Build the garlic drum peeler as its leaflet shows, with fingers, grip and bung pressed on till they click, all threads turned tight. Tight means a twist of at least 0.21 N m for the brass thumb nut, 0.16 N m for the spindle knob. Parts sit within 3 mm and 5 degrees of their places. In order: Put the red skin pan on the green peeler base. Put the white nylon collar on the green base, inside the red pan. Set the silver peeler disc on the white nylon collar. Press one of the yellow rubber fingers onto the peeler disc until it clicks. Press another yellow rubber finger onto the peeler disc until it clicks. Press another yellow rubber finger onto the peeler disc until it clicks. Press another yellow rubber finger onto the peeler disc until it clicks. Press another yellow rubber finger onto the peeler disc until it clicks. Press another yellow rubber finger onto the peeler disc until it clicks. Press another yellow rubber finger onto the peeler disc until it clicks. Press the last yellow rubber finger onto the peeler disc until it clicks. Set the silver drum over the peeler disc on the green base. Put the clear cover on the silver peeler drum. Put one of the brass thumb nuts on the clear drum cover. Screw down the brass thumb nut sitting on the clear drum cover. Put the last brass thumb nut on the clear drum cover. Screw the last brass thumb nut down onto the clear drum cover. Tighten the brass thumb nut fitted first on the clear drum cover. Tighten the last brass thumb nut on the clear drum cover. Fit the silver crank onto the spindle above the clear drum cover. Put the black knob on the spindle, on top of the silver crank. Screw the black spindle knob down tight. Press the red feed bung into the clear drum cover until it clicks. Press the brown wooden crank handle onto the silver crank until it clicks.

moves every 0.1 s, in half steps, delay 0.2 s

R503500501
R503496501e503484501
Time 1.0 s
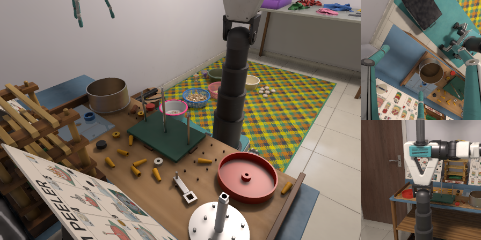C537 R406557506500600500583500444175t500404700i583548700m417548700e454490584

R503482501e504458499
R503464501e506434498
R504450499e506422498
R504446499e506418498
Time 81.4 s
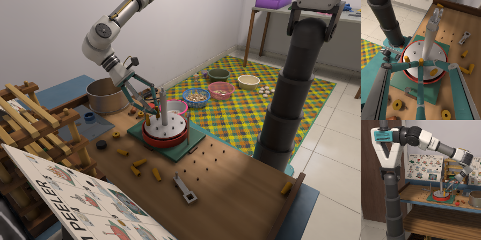C537 R477615414563573474436530429007t500489698i511507699m495502697e487520494

R501506501
R501512501
R501516501
R503514500
R503512500
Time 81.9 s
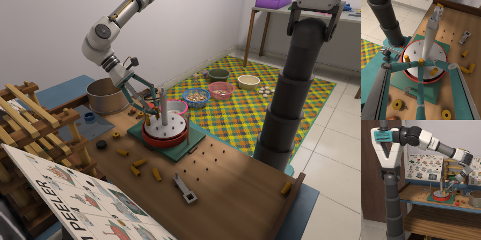C537 R477616414563573474436530429007t500489698i511507699m495502698e487521493

R504510499
Ri491491496m503499498
Rt500506498i493492497m501500499
hold
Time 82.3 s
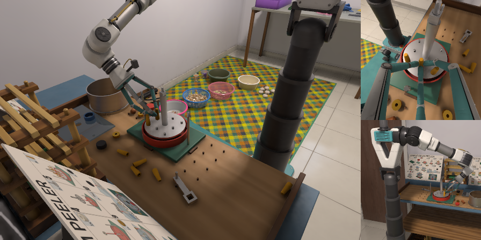C537 R477618414563573474436530429007t500489698i511506699m494502698e487522493

hold
R503502500
hold
hold
hold
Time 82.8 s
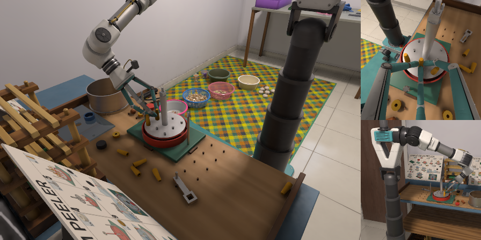C537 R477618414563573474436530429007t500489698i511507699m494503697e487522492

hold
R503502500
hold
R503504500
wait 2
Rt500504499i495493498m499501501
Rt500503499i496495498m498502501
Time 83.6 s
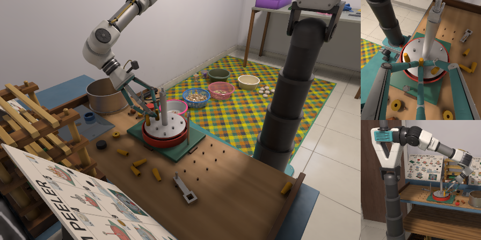C537 R477619414563573474436530429007t500489698i511507699m494503697e487522492

Ri495495498m500501500
hold
hold
Rt500502499i498498499
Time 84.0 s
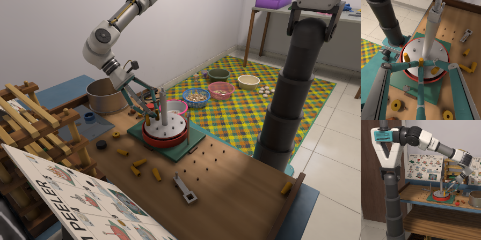C537 R477619414563573474436530429009t500488699i511507699m494504698e487522492

Rt500500501i500499500m499500500
Rt500499500i501500500m499501500
Rt500498500i502501500m498501500
R506500500t500498500i502501500m497502501
Rt500497500i502501500m497502501
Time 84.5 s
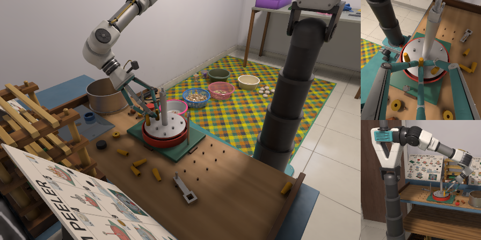C537 R477619414563573474436530429010t500487699i512507699m493504697e487522492

Rt500497500i503501500m494503501
Rt500497500m494503501
Rm495503501
Rt500498500i501501500
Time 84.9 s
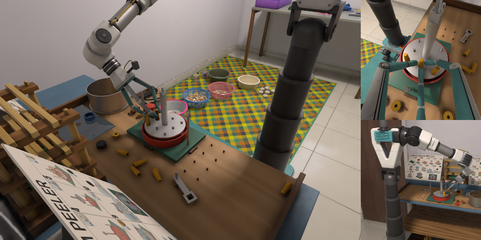C537 R477619414563573474436530429018t500483699i515509699m489507698e487522492

R503496500503502503500m498501500
R504490499507502510500
R511476498514504525500m499500500
R522458494525508542500
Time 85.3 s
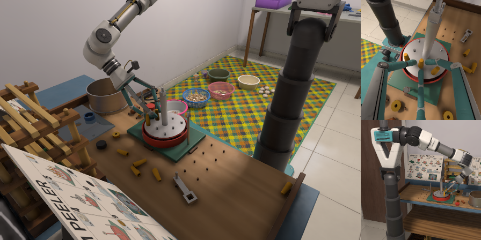C537 R477619414563573474436530429025t500481699i516510699m484509699e487522492

R530446492534512558500
R536448489537516571500
R533460486536518576500
R525474486530518570500
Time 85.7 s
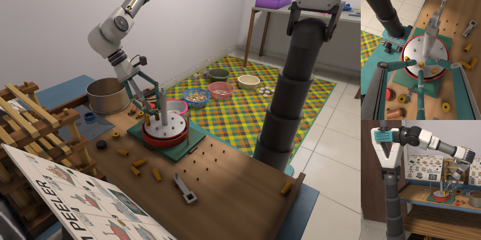C537 R478614414546587482428525435026t500481699i517510699m483509699e486515500

R516486488522516558500
R509494492512512537500
hold
hold
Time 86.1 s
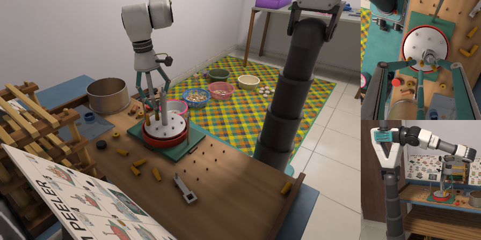C537 R480610413508600498417506445026t500481699i517510699m483509699e487513502

R501502501501500501500
hold
hold
Rt500499500
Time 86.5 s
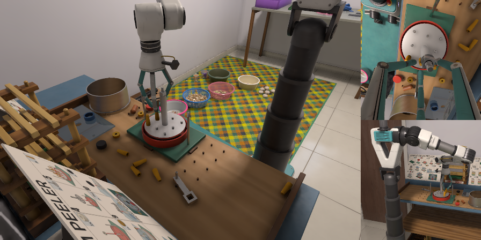C537 R480610413500600500415500447026t500481699i517510699m483509699e487514501

R503498500t500504500i497498500m504498500
Rt500504500
R501498499i497498500m504498500
Rt500504500i497498500m504498500
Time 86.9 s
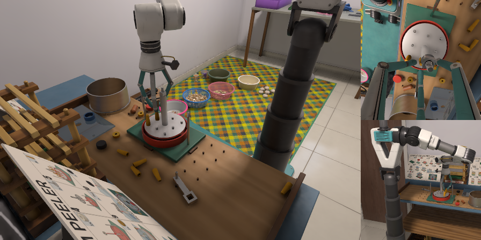C537 R480610413500600500415500447021t500483699i515509699m485508699e487514501

R501502499i497498500m504498500
Rt500504500i497498500m504498500
R503504500t500504500i497498500m504498500
R503504500i497498500m504498500
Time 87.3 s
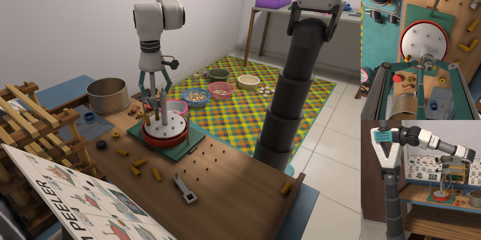C537 R479609413500600500415500447012t500487699i511506699m490506699e487514501

R503508500t500504500i497498500m504498500
R503510500i496498500m504498500
R504514502t500504500m503498500
R504514502t500504500i496498500
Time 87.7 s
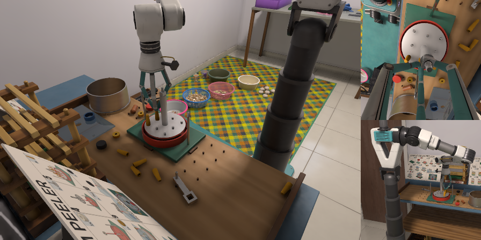C537 R479610413500600500415500447002t500492699i507504699m495503699e487515501

R504516502t500504500i496498500m500499500
R504518504t500505498i493496497m508495497
Rt500506497i491495496m510494496
R504516504
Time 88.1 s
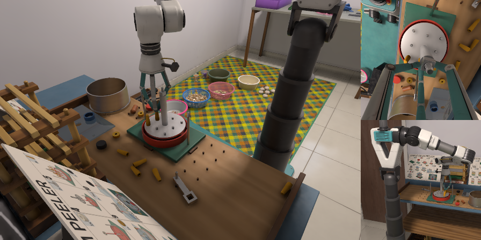C537 R479611413500600500415500447000t500494700i506504700m495504700e487515501

hold
hold
R504508502
R504504502t500502499i496498498m505497498
R501492499499498499500t500494500i503502499m496502499
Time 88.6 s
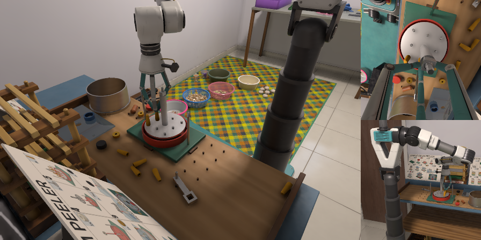C537 R479612413499600500415499447000t500494699i506503699m495503699e487515501

R493482493496492496500t500489501i509505500m490505500
R471476477488480489500t500489501i510506501m489506501
R446478457478464482500t500495501i506504501m494504501
R417488438466446474500t500499500
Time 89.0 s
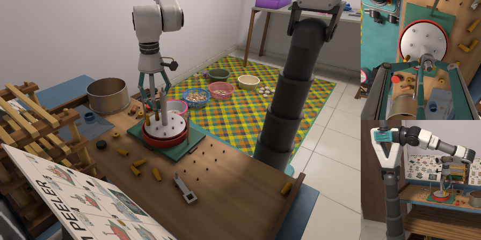C537 R479610413501600499416500445015t500485699i512507699m488506699e487515501

R398498422453432469500
R391514418445430472500
R394532418442432477500
R410556430447444483500
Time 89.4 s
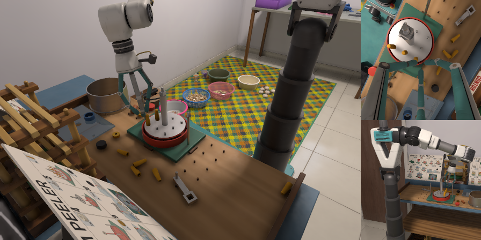C537 R466608402519597483436499423022t500483699i515509699m485509700e485513498

R427574439452454489500
R447578456464466492500
R465566470473476497500
R481544485484486501500
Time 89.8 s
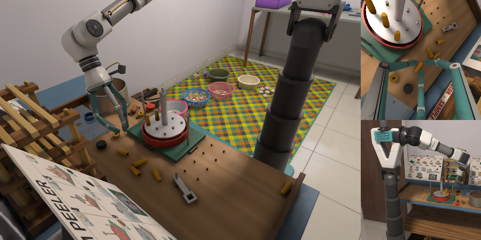C537 R452616389538586465462480410022t500483699i515509699m485509700e484522481

R493524493
hold
hold
hold
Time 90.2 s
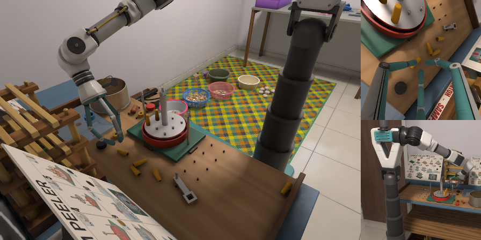C537 R449623385542582460469471409022t500483699i515509699m485509700e486527466

hold
R503500503
hold
R504500504
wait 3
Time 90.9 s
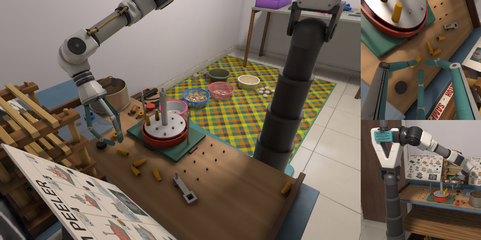C537 R448624385541582460469471409022t500483699i515509699m485509700e486528466

hold
R504506499
R506516497
R510530493
R513542491
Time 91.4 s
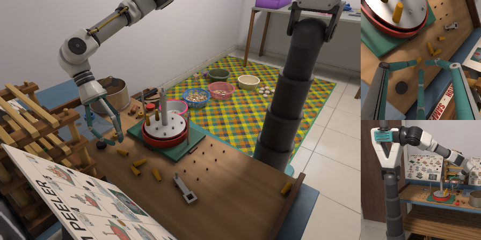C537 R449624385541582460469471409022t500483699i515509699m485509700e486528466

R516548488
R513546491500500500500
R512536492
R507524496t500503500i498498500m503498500
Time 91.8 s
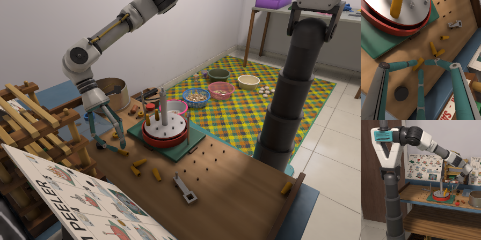C537 R450631384541582460469471409022t500483699i515509699m485509700e488530462

Rt500505500i496497500m505497500
R506506500t500505500i496497500
R504506499t500501500i498499499m502498499
Rt500504498i492495497m507495497
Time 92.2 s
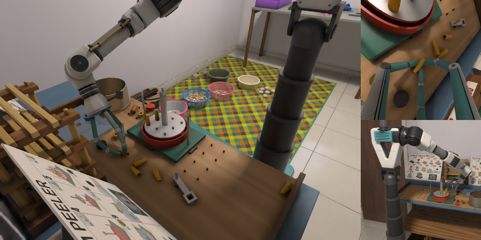C537 R451634383542582460469471409016t500486700i514508700m488508700e490532457

Rt500505498i491495496m508494496
hold
R504506502m506495497
hold
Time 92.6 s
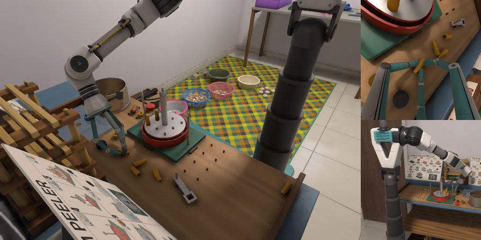C537 R451635383542582460469471409014t500486699i513507699m490507699e490532456

hold
R504500502e494490503
R504492502
R507476502504504499500
R510458505509510495500t500506498m506494498
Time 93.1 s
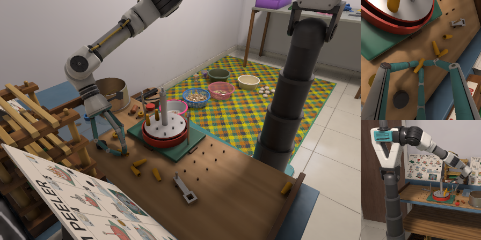C537 R451635383542582460469471409014t500487699i512507698m490507699e490532456

R523436514523528484500t500507498i498499500m506493497
R538420525540546472500t500507497i498498500m506492497
R554410533559566463500t500508497i497497499m507491496
R563404537570578458500t500510497i495495498m509490496
